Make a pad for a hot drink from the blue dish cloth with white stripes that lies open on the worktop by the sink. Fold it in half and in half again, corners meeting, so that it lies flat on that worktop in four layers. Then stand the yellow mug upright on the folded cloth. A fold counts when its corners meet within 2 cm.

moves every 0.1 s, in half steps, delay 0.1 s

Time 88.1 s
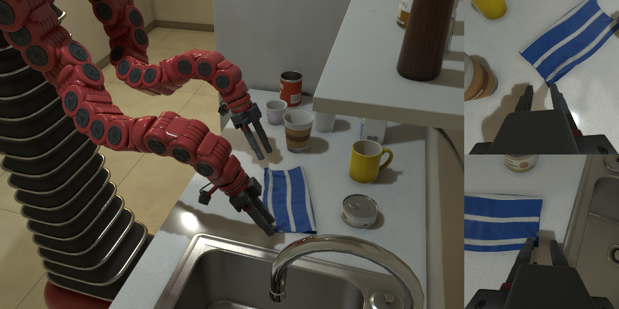C536 R516693434553585495491499400030e434640459 L516687500541585468439500421030e442643536

R522482515 L556382514494494490500
R516490512 L575388519492492485500
R511496510 L588396521489490481500
R509496509 L591400522487490480500
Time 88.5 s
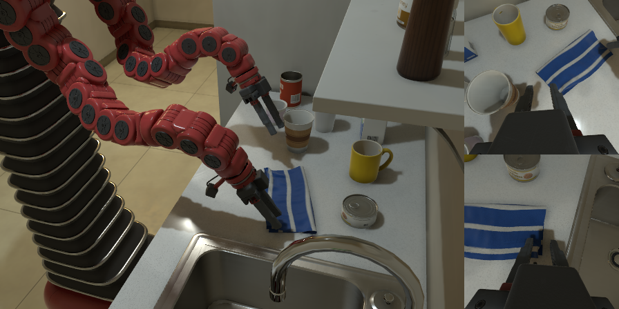C536 R520690437553585495491499400030e438637461 L527667503548581467442501418030e449634535

R509498509 L593402523487488480500
R511498510 L594400526487488480500
R513500511 L594402526487490480500
R513498511 L595400524486490478500
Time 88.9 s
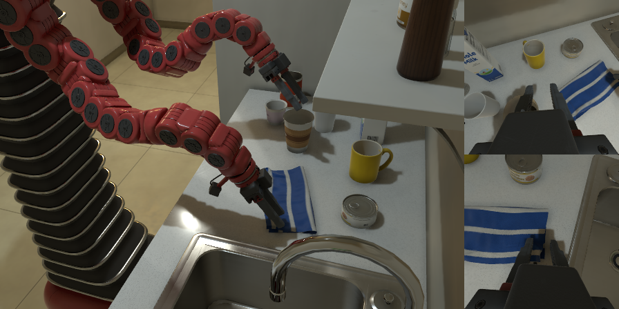C536 R522690438553585495491499400030e440637462 L543650506559573465448501414030e460627538

R511498510 L592404525486490478500
R510498507 L584408523487490480500
R508500506 L571422519490492484500
L550444516493494488500
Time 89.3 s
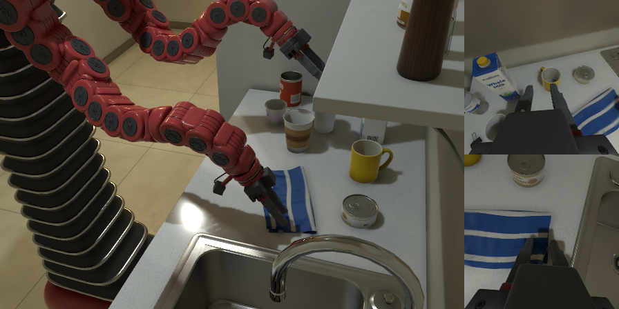C536 R524691439553585494491499400030e442636464 L560634510569563464454501411030e471619544

R503498504 L527466509
hold
hold
L498498499498500499500
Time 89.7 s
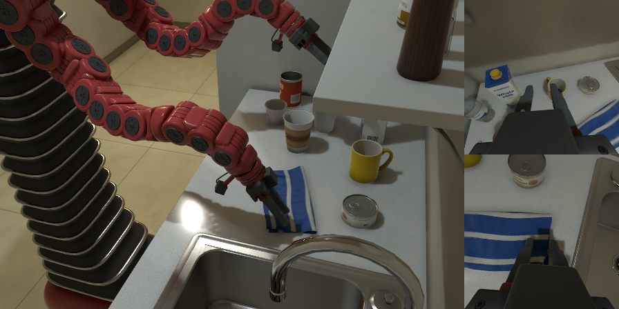C536 R525691439553585494491499400030e443636464 L565629512572559464456500410030e475616547

hold
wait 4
L496496500
hold
hold
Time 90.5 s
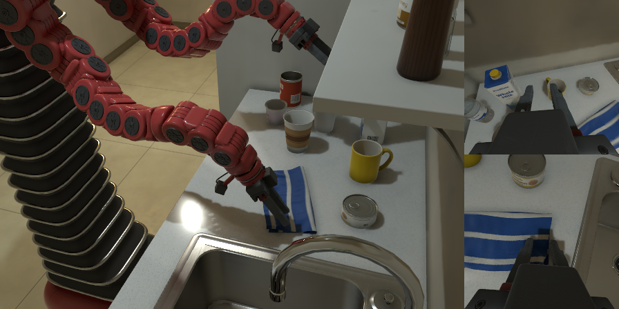C536 R525691439553585494491499400030e443636464 L565629511572559464456500410030e475616547

hold
R501514498505500498505
R503530495510500498507
R503534495510500498500
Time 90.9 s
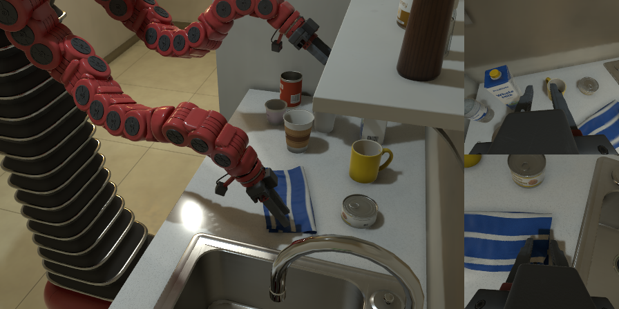C536 R525692439553585496491501400036e443636464 L565628511572559464456500410030e475616546

R500528496506500501500 L500498500
R498520499
R500512500
hold
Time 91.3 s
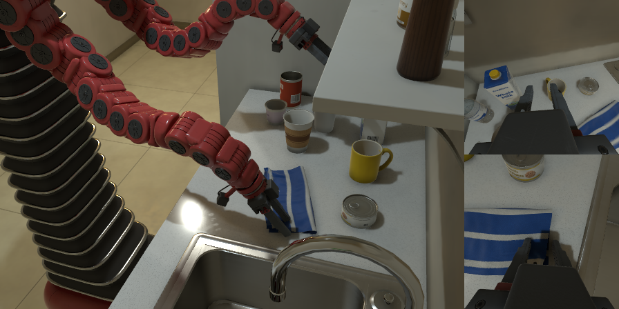C536 R526697438553585499491505401037e445637463 L565629511572559464456500410030e475616546

hold
hold
R498504504
R499504506502500501495
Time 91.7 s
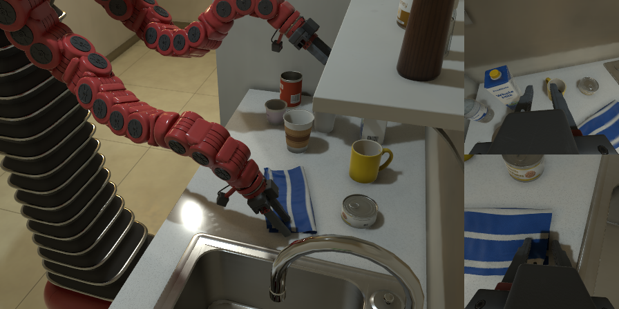C536 R526697438553585499491504401037e445637463 L565628511572559464456500410030e475616547

R498504508503500499500 L497498501
R499504511503500499490
R500504513504500500500
R500504513504500500490
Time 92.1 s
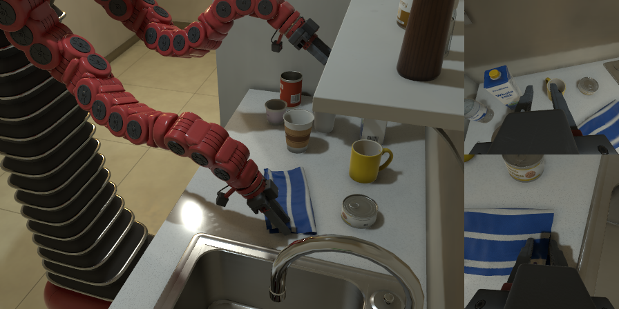C536 R526697439554584499491505401028e445637463 L565629511572559464456500410030e475616546

R500504513504500500490 L499498502
R499504511504500502497
R499504511504500502500
R500504509504500500496
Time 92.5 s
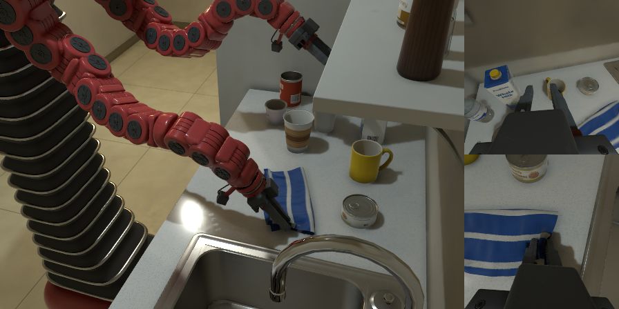C536 R526697440554584501491507401016e445637464 L565629511572559464456500410030e475616547

R499502511506500501500 L499498502
R500502509506500501495
R499500511
R497498510
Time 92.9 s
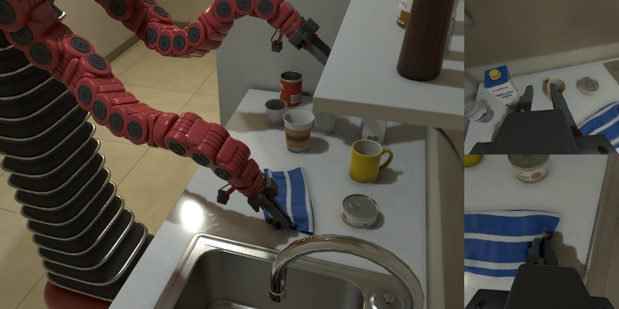C536 R526697442554584504490510401008e445637463 L565629511572559464456500410030e475616547

R498498508
hold
hold
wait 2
R497496501
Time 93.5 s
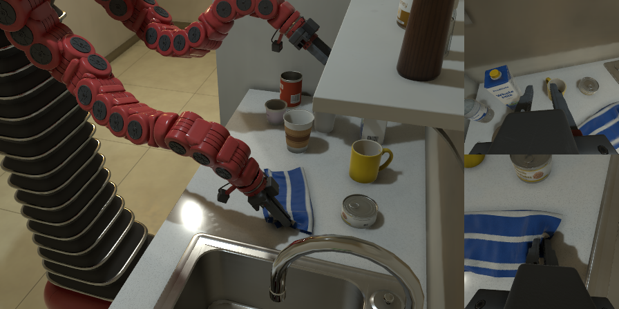C536 R526697443553584504491511401008e445637464 L565629511572559464456500410030e475616547

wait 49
R499488502496500498500
R499472502491500500500
R500458500487498500500
R497456501484498501500
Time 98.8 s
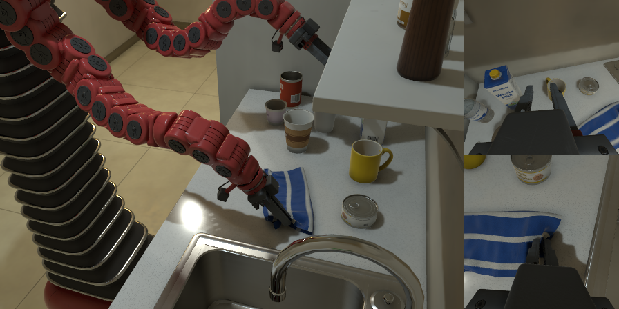C536 R526695443554584502491509401008e444637464 L565629511572559464456500410030e475616547

R499464502487500500500
hold
hold
hold
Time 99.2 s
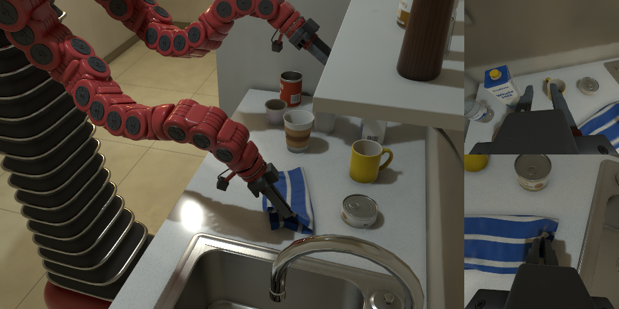C536 R526690443553585496491501400008e443636465 L565629511572559464456500410030e475616547

R499496502
hold
R497496501500498500497
hold
R497496501500500500504
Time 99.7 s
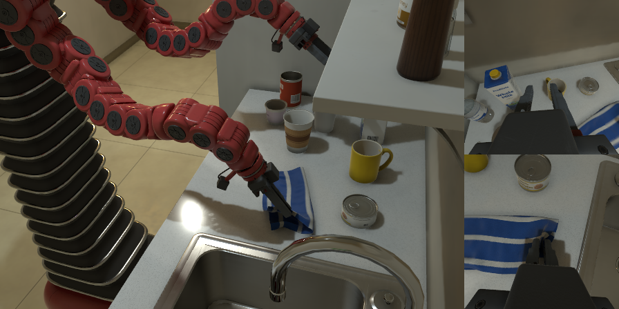C536 R526689442553585496491501400004e444636465 L565629511572559464456500410030e475616547

hold
R499498502500500500490
hold
hold
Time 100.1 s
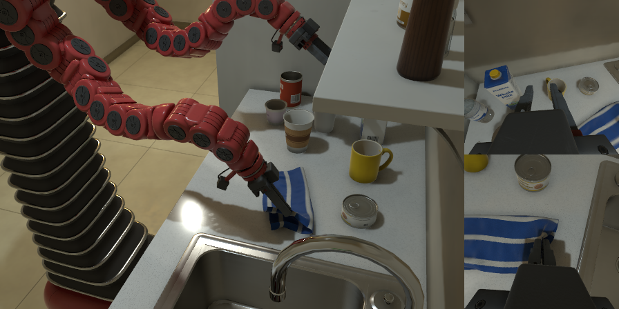C536 R526689443553585496491501400002e444636465 L565629511572559464456500410030e475616547

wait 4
R497496501
hold
hold
R496504498
R495512496502502501500
R495516496
R496516494504500500500
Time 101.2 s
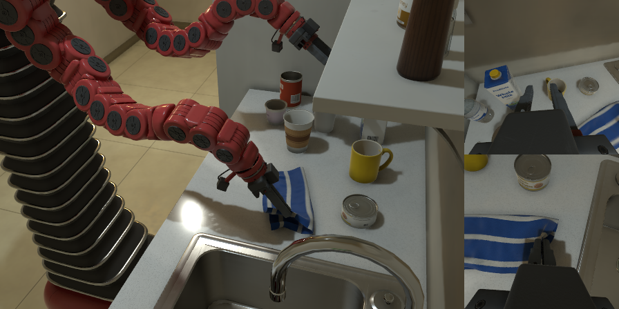C536 R526690442553585496491501400002e444636465 L565629511572559464456500410030e475616547

R497512496
R497508496504500500510
R498504499
R498502499503500499524
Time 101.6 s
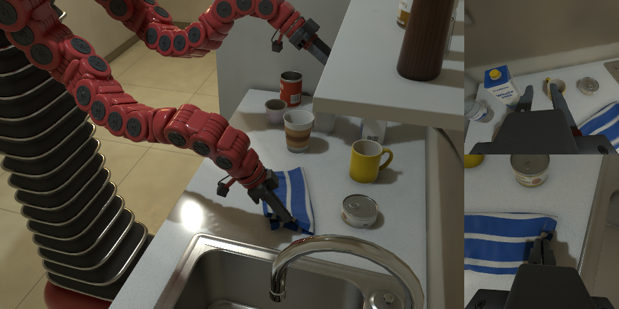C536 R526693441553585498491503400002e444636464 L565629511572559464456500410030e475616547

R498504499503500499500
R496508498
R496510498
R496512498
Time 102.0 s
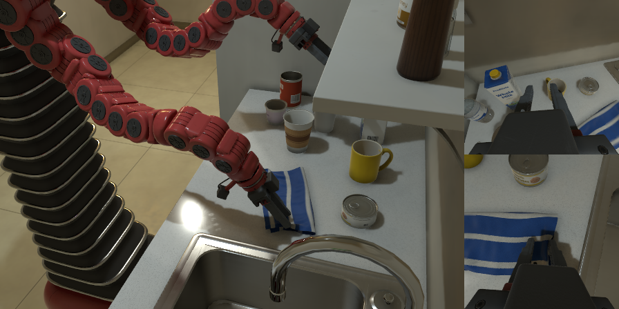C536 R526694441553585499491505401026e444637464 L565629511572559464456500410030e475616547

R498512499
R497512501
R497510501
R498506499
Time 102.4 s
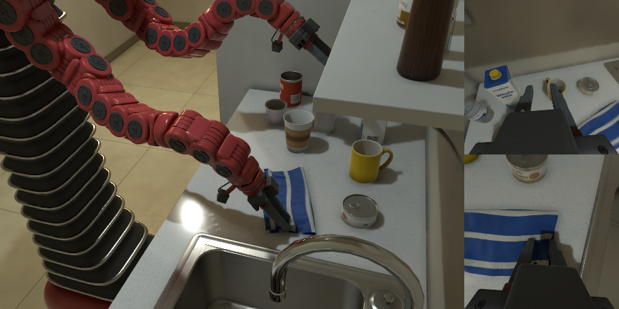C536 R526697440553585500491505401026e445637464 L565629511572559464456500410030e475616547

hold
L498498499
hold
hold
R499504502
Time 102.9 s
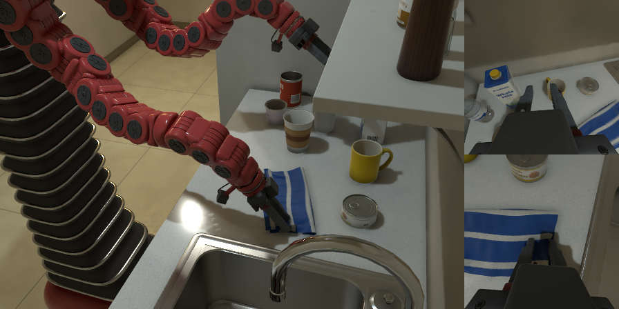C536 R526697440553585499491505401026e445638464 L565629511572559464456500410030e475616546

R498504504500500500492
R499504506
R498504508502500501500
R499504511504500502497
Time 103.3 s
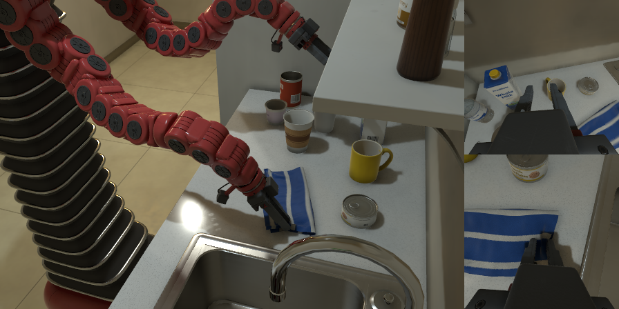C536 R526697441554584499491504401018e444638464 L565629511572559464456500410030e475616546

R499504511506500501491
R499504511
R498502508504500500497
R498502508504500500500
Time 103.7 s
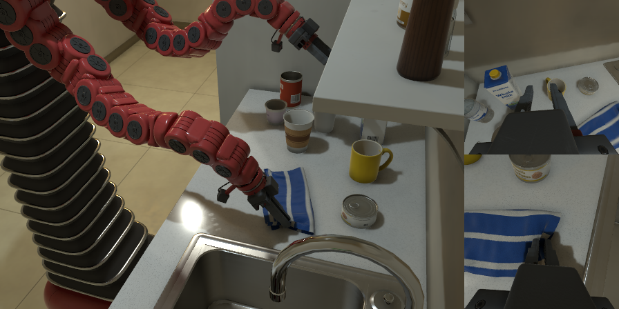C536 R526697442554584501491507401005e445638464 L565628511572559464456500410030e475616546

hold
R497500505
hold
hold
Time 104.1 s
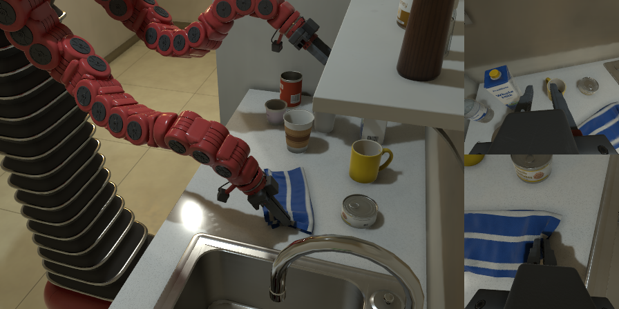C536 R526697443554584502491508401004e444638464 L565629511572559464456500410030e475616546

hold
R497500501
hold
hold
R497500501500500500503
hold
R497500501500500500495
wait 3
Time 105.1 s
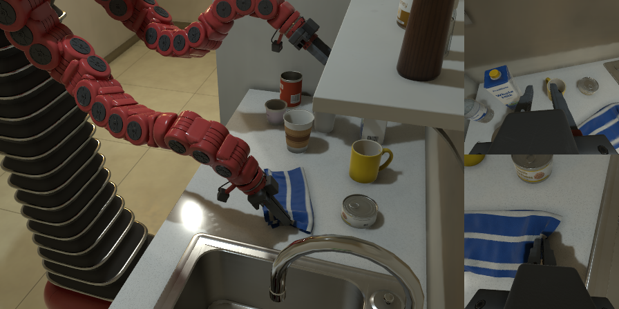C536 R526697443554584502491508401003e444638464 L565629511572559464456500410030e475616546

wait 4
R497478501495500502500
R497456501490500502500
R500440500488500501500e504470511
R499442502488500501500
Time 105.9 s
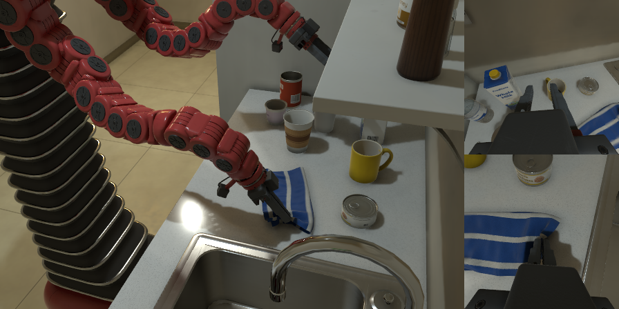C536 R526693443553585499491505401003e444638465 L565629511572559464456500410030e475616546

R500458500491500500500
hold
hold
R499496502
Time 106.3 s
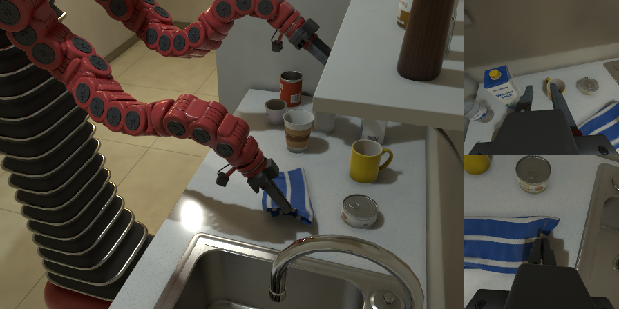C536 R526687443553585495491500400003e444634466 L565629511572559464456500410030e475616546

hold
hold
R497498501
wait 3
R496476494
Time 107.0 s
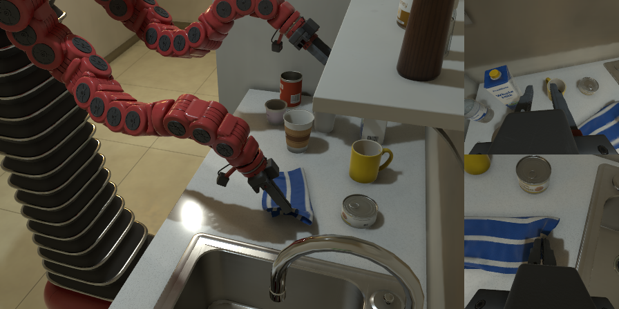C536 R526687443553585495491500400003e444634466 L565629511572559464456500410030e475616546

R496450485499500497500
R494420475
R493402468500500496500
R494388462500500496500
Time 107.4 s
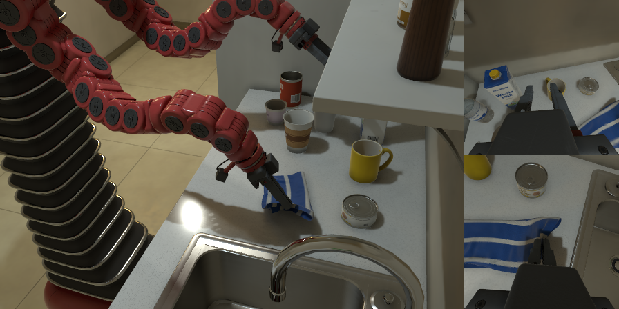C536 R526681441554584495491500400003e443631464 L565629511572559464456500410030e475616546

R492388461
R493386459499500497500
R495388460499500497500
R494388457
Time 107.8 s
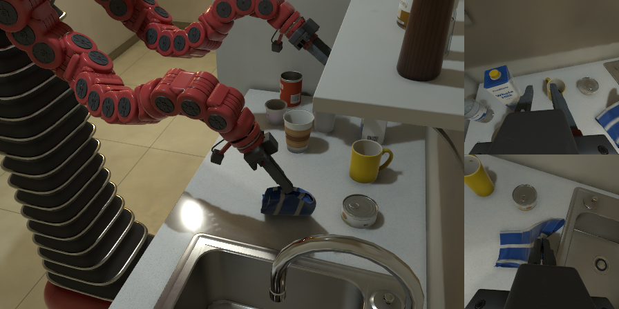C536 R525661434555583495491500400003e444620458 L565629511572559464456500410030e475616546

R495386455
R492392463501500498500
R495404473499500497500
R497456505
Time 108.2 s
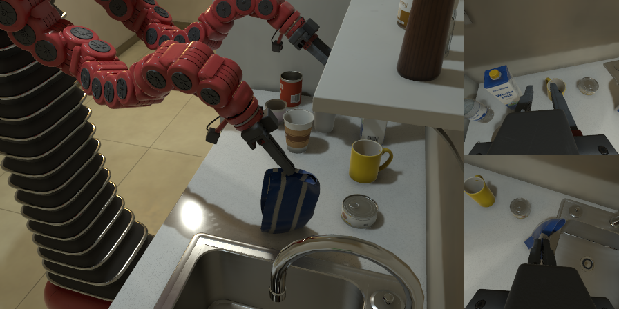C536 R524642426556583495491500400003e447605454 L565629511572559464456500410030e475616546

R500518540
R505562567
R506578579
R506580583502500501500
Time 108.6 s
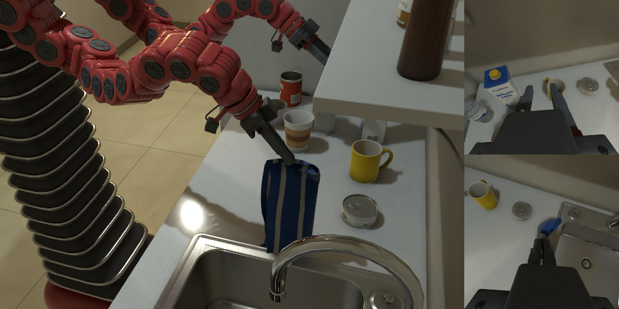C536 R525641430557582494491499400003e446606456 L565629511572559464456500410030e475616546

R505578587
R505576591501500503500
R507568595
R509560600
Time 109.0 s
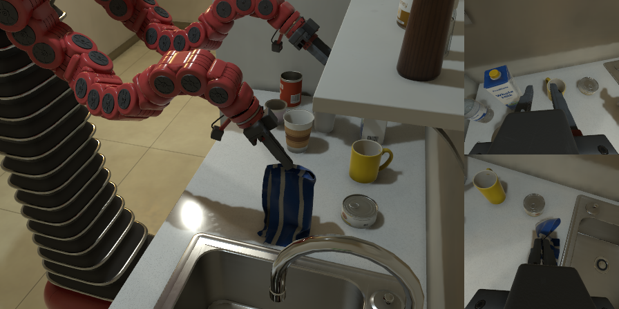C536 R526655445556582494490500400003e444619462 L565629511572559464456500410030e475616546

R507554604
R507548610501498503500
R508542611e510530563 Le504500500
R508538611e511524565 Le498494504
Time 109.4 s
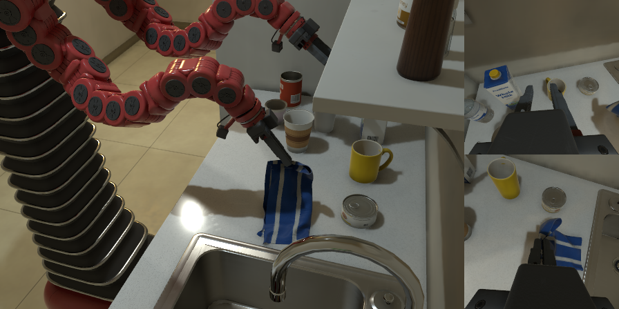C536 R528666463556583494491500400003e444628471 L565629511572559464456500410030e475616546

R508536611
R508536602
R504540578500500500500 L496496503
R500540513
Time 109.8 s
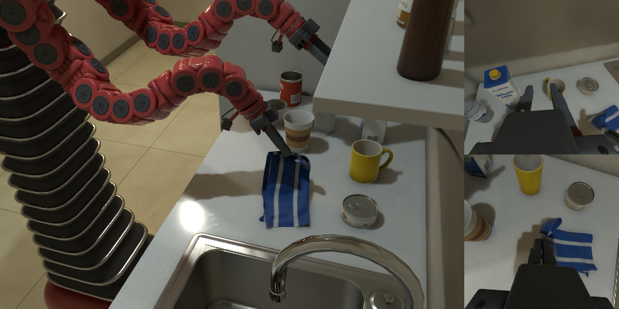C536 R530673482555584495491500400003e445633482 L565629511572559464456500410030e475616546

R494538448
R489534404501500503500
R485534393
R488524410
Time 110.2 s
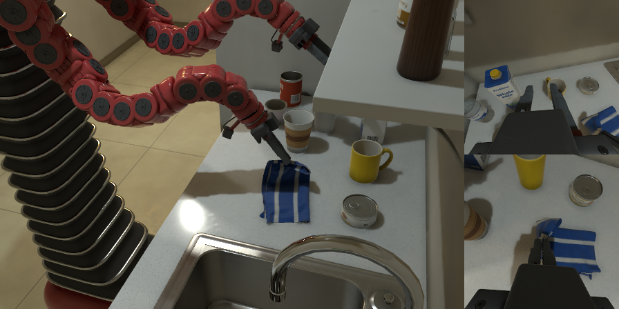C536 R529680478554584495491500400003e444636481 L565629512572559464456500410030e475616547

R489518430
R492510461
R495502482
hold
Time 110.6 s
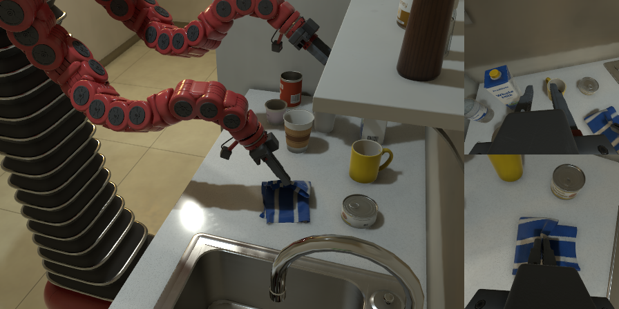C536 R528684464553584495491500400003e443637475 L565629511572559464456500410030e475616546

hold
hold
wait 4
R495504482
R493510463
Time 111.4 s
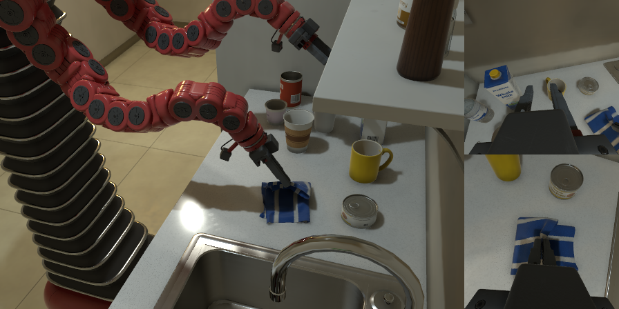C536 R528684464554584495491500400003e443637475 L565629511572559464456500410030e475616546

R490518446
R490522444
R491526451
R492526463
